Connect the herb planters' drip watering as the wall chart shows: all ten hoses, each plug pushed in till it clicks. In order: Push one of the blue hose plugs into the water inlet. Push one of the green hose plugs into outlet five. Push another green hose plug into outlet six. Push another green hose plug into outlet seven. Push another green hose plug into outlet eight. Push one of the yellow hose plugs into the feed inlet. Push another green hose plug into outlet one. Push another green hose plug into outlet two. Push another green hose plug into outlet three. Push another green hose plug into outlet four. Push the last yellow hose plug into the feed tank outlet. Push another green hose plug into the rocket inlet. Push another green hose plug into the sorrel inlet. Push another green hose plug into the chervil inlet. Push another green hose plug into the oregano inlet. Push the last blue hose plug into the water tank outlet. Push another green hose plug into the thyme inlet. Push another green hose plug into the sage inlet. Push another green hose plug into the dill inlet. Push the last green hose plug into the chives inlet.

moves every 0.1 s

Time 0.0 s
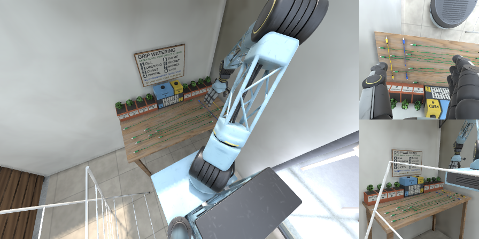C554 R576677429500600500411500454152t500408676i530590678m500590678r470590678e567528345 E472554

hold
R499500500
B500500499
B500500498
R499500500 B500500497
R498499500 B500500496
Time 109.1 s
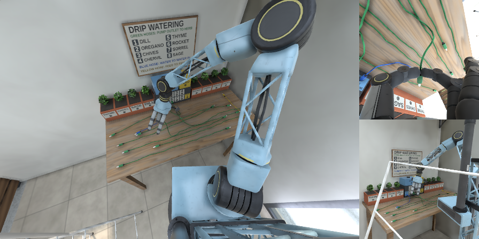C554 R470670373478597487463479409000t500490658i530612667m500514659r470612667e563531338 E498554

R544512550495528501500i500502499m500496498r500502498
R541516551495527501500
R539520551496526501500
R537524552496525502500
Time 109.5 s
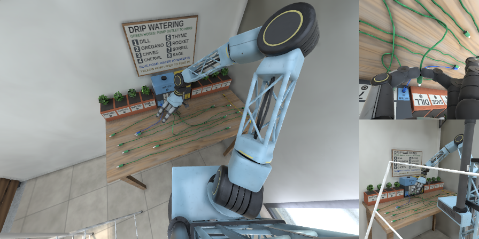C554 R487677394472595489432472432000t500490658i530614666m500514659r470613665e573536342 E498554

R533527552497524502500i500501499
R529530553497523502500
R523532553498521502500
R517533551499517502500i500499500
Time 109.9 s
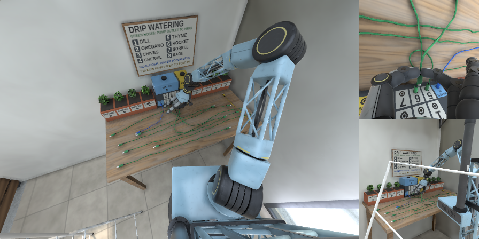C554 R498690416466594494416467458000t500490658i530615665m500514659r470613665e579547352 E498554

R511530546500512502500
R504522533500507501500
R500514520
R498506508
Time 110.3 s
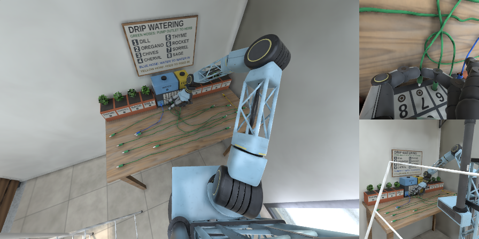C554 R500698428464593496413465465000t500490658i530613665m500514659r470613665e580558360 E498554

hold
Ri500500501r500500501
Ri500497502r500497502
R499499500501500500500i500495503r500495503
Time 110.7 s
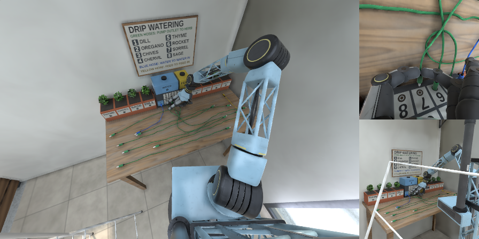C554 R500699428465593497413466465000t500490658i530612667m500514659r470612667e579559361 E498554

R499498502r500497502
R498497504502501501500i500497502r500497502
R498497505
R498497504502501501500
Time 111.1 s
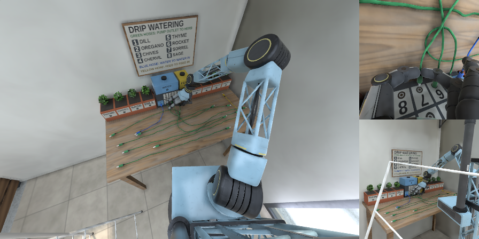C554 R499698430464593499413466465000t500490658i530608669m500514659r470608669e579558360 E498554

R497497504502501501500i500498501r500498501
R497498504
R498499505501501500500
R498499505
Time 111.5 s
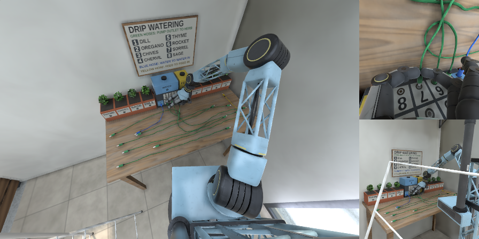C554 R498697432463593501412466466000t500490658i530606670m500514659r470607670e579558360 E498554

R498499505
R498499505500499500500
R498499504500497500500
R498497505501495501500
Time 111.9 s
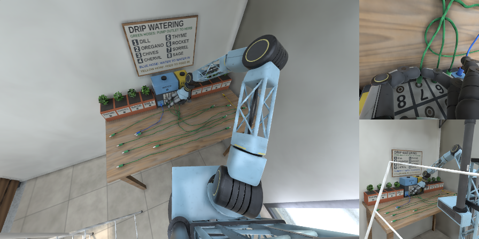C554 R498697433463593500413466464000t500490658i530606670m500514659r470607670e578559361 E498554

R497497506501495501500i500502499r500501499
R497497507501496501500i500503499r500503499
R496499506501496500500i500504498r500504498
R497498508i500503498r500504498
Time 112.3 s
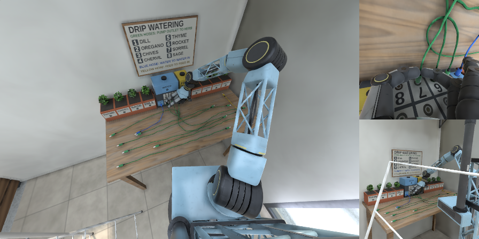C554 R497696435463593499416466458000t500490658i530610668m500514659r470610668e579561363 E498554

R496498509i500503498r500503498
R495498511i500503498
R494498512r500503498
R495499509501499500500i500502499
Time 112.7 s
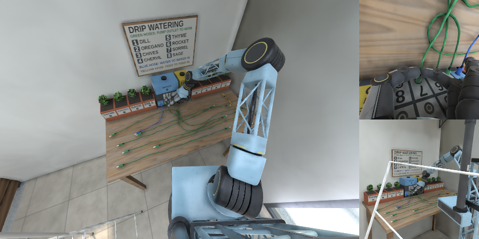C554 R497696436463593499416466458000t500490658i530613666m500513659r470614666e579562363 E498554

Rr500502498
Rr500503497
Ri500501499r500502498
Ri500502498r500499500
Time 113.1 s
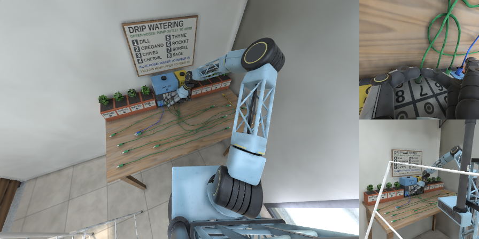C554 R497696436463593499416466458000t500490658i530614666m500513659r470616664e579562364 E498554

Rm500497499r500498501
R497499505t500498499i500504497m500499499r500502499
R498499502t500492500i500507494m500503501r500508494
R500499499t500489501i500508493m500505501r500509493
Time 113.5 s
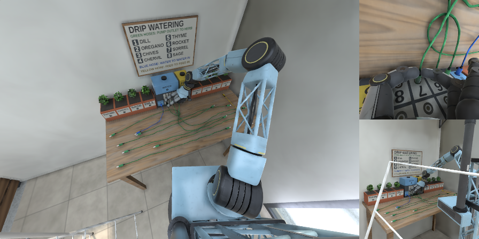C554 R497696435463593500416466457004t500487657i530620661m500514659r470619661e579562363 E498554

R502499496t500490501r500507494
R503500494t500491501
R505498491t500497500
R511493483500501500500
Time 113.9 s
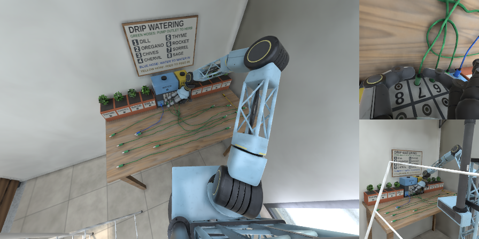C554 R498695432463593500416466457016t500478658i530624657m500518660r470625657e580560361 E498554

R522488473500505500500t500501500
R535483465501514498500e526468465
R545481463501522497500e528462456
R552483468501526496500e514457453
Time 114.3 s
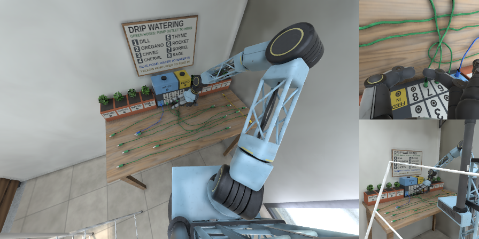C554 R513688419466594510408469477016t500479658i530624657m500518660r470625657e589547348 E498554

R554486476500528496500e495456456
R553489484500529496500
R554490490500529496500
R553492495499528495500
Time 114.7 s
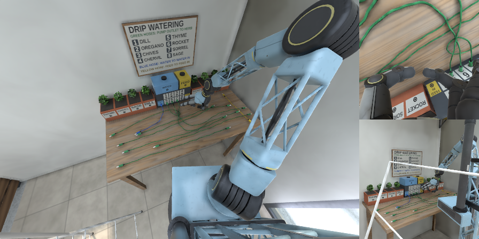C554 R536684413478595522405474516016t500479658i530624657m500518660r470625657e585531332 E498554

R551494499498528495500
R550496502498528495500
R551497505498529495500
R551499508498529495500
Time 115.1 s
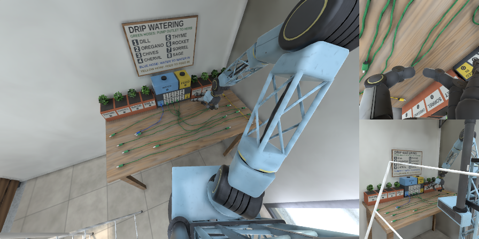C554 R557682414493596525418480554016t500479658i530624657m500518660r470625657e575524326 E498554

R550500511497529495500
R551502513497529495500
R552503516497528495500
R553506519496528496500
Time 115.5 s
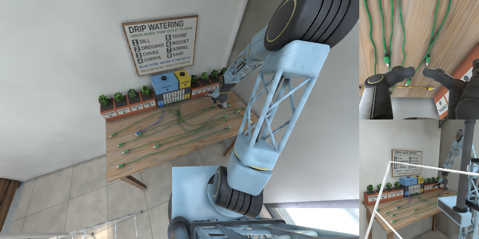C554 R579683419507597521446486583016t500479658i530624657m500518660r470625657e568525330 E498554

R555509523496528496500
R556513528496528497500
R552516530496525497500
R540517527497517498500
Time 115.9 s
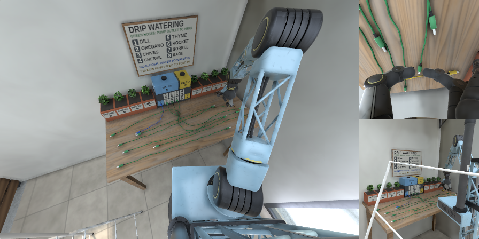C554 R601688429516598511480493598016t500479658i530624657m500518660r470625657e568535342 E498554

R525515521499509498500
R511508511
R503503504
hold
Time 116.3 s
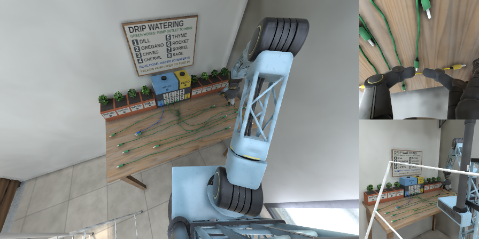C554 R606691433518598510485493599016t500479658i530624657m500518660r470625657e570541349 E498554

hold
R498517499
R498531498500500500500
R498535499
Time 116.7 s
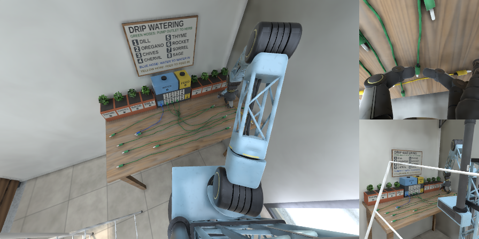C554 R605699433518598509485494599016t500479658i530624657m500518660r470625657e570544351 E498554

R499524500
R500512499
hold
R500504500t500502501m500497500
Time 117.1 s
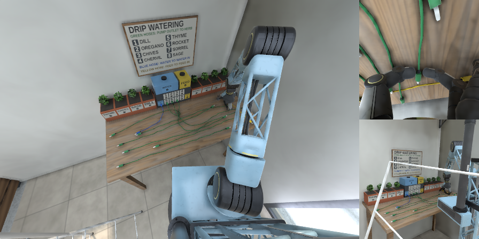C554 R605703433518598509485493599014t500480656i530624657m500518660r470625657e570547355 E498554

Rt500503502m500495500
hold
Rt500503502m500495500
Rm500495500
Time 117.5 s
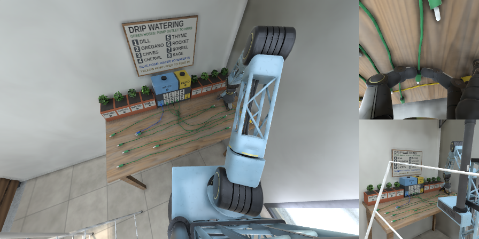C554 R605703433518598509485494599006t500483656i530624657m500513660r470625657e570547355 E498554

Rt500499501i500499501m500497499r500499501
Rt500502499i500496504m500493496r500494505
Rt500506497i500493506m500489493r500493506
Rt500506497i500492506m500489493r500493506
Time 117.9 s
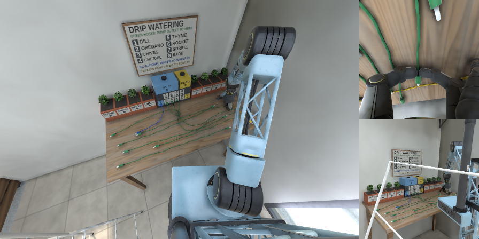C554 R605703433518598509485494599001t500484655i530620661m500509658r470620661e570547355 E498554

Rt500508497i500492506m500488494r500492506
Ri500492506r500492506
Ri500492505r500492506
Rt500508497i500492505m500488494r500492505
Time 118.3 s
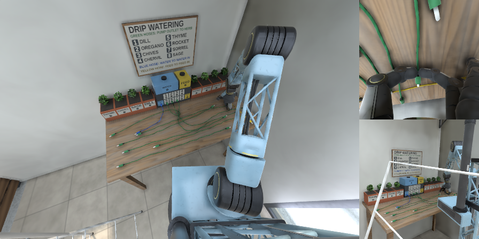C554 R605703433518598510485493599000t500485656i530615664m500508658r470612667e570547355 E498554

Ri500492505r500492505
Rt500509497i500492505r500492505
Ri500492505r500492505
Rr500492504
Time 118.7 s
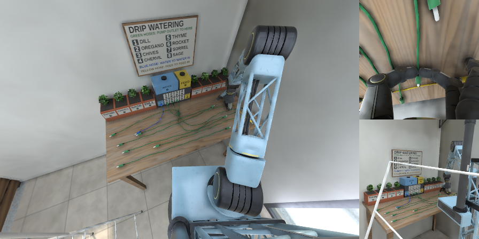C554 R605703433518598511485492598000t500485656i530612666m500508658r470604672e570547354 E498554

hold
Ri500492505m500487493
R500497499t500509496i500492505r500494503
R499483499499498500500
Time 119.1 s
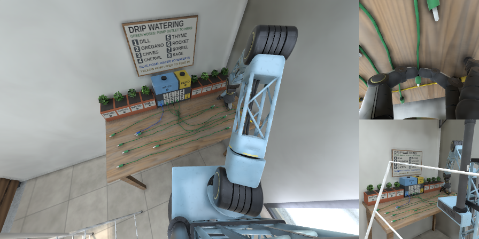C554 R605702433518598511485492598000t500486657i530608668m500509659r470598675e570546353 E498554

R495465497500492500500i500492505r500495502
R487447495501483501500t500508496i500493504m500487493
R476442492502476502500t500509495i500493504m500486492
R465447491503472503500i500493504
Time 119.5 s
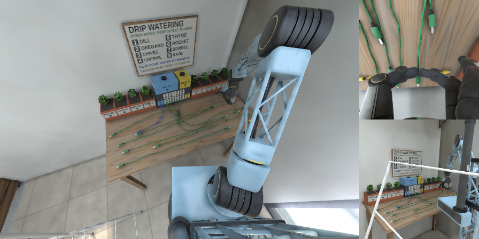C554 R598682431513598517460489591000t500486657i530600674m500509659r470594676e572534341 E498554

R455459490503471503500i500494503
R448472491503471504500
R445484491502471505500
R445493492501470505500
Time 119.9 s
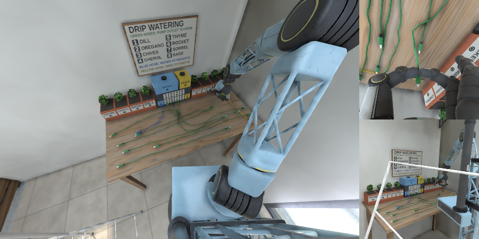C554 R577671427499597524427483567000t500486657i530595676m500509659r470594676e575525327 E498554

R445499494501470505500
R445505495501470506500
R445510495500470506500
R446514497500470506500
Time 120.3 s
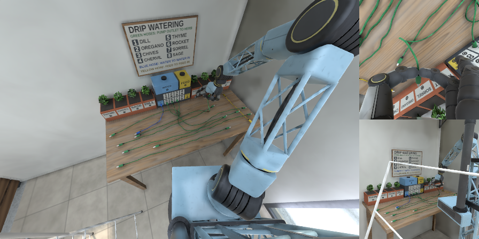C554 R554673425484597521407478531000t500486657i530595676m500509659r470594676e582527327 E498554

R445517499500470506500
R445520500499471507500
R444524502498471506500
R443529505498471506500
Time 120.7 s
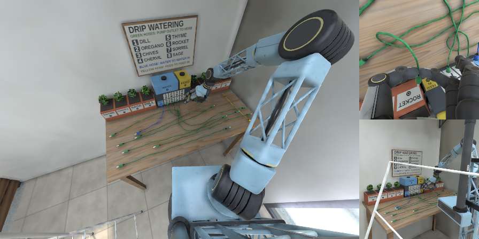C554 R531682425470595509405471491000t500486657i530595676m500509659r470594676e590538338 E498554

R444534509498473505500
R449536514498477504500
R458533515499484503500
R472524513500492502500
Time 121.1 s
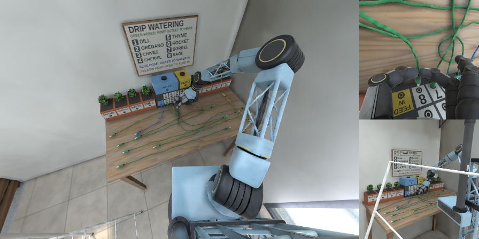C554 R512696430465594497413466465000t500486657i530595676m500509659r470594676e589558356 E498554

R487514508
R496505503
R499501501t500507497i500499501m500489495
Rt500504498m500494497
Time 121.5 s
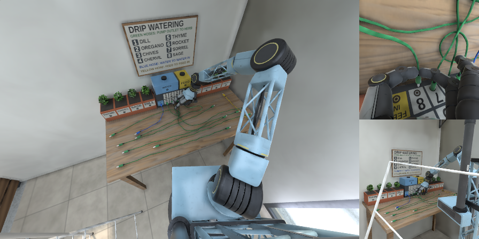C554 R510698432464593497413466464000t500486658i530595676m500509660r470594676e587562360 E498554

hold
Rm500493497
hold
R500498502500501500500
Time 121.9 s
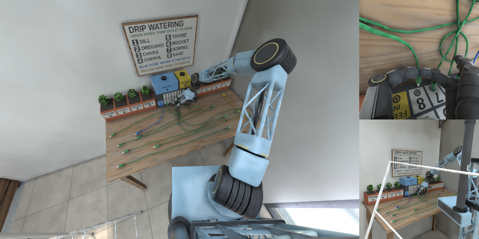C554 R510698432464593497413466464000t500486658i530594677m500509660r470594676e587561360 E498554

R499497504500502500500
R499497505
R499497505501501500500
R500497505501501500500
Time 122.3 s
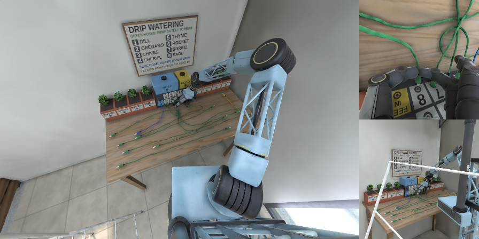C554 R509697434464593498412466466000t500486658i530594677m500509660r470594676e586561360 E498554

R499497504
R499499505500501500500
R498500505
R498500505
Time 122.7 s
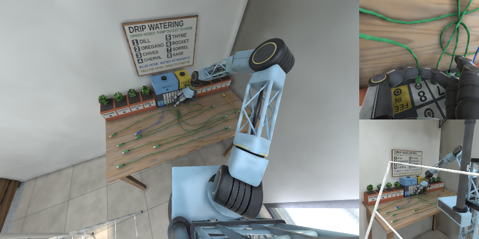C554 R509697436464593499412466467000t500486658i530594677m500509660r470594676e586562360 E498554

R498499505501499500500
R497498504502497501500
R496497504502495501500i500500499m500492496
R496497505502495501500t500506497m500491495r500501500
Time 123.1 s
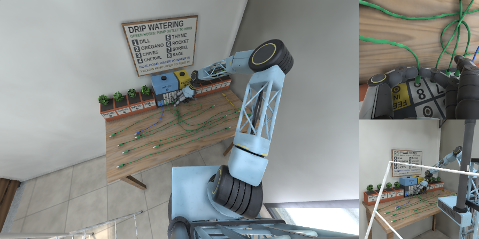C554 R508696438464593499414466462000t500485658i530594677m500509660r470594676e586563361 E498554

R496497506502495501500t500507496m500489494
R496498506502496501500t500509495i500501500m500488493
R496497507t500510495m500487492
R495497509502499501500t500511494m500485491
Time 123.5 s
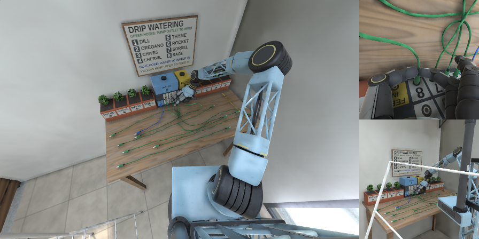C554 R507696439463593499416466458000t500485659i530595676m500508660r470595676e587564362 E498554

R495497510
R495498511
R494499508
hold
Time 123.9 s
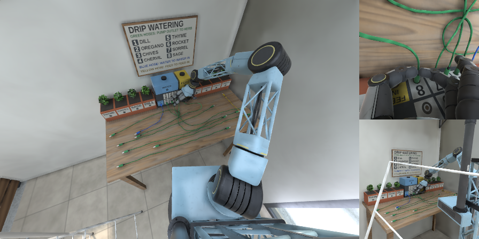C554 R507696440463593499416466458000t500485659i530595676m500508660r470595676e586565363 E498554

hold
R495498508
hold
R497499505t500507495i500508496m500491494r500507496
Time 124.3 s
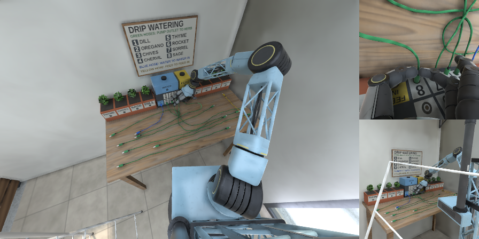C554 R507696440463593500416466458000t500485659i530595676m500508660r470595676e586565363 E498554

R499499502t500500497i500517491m500502498r500517491
R500500499t500495499i500523486m500510500r500522486
R502499496t500494500i500520486m500511501r500520486
R503498494t500494500i500514489m500510502r500514489
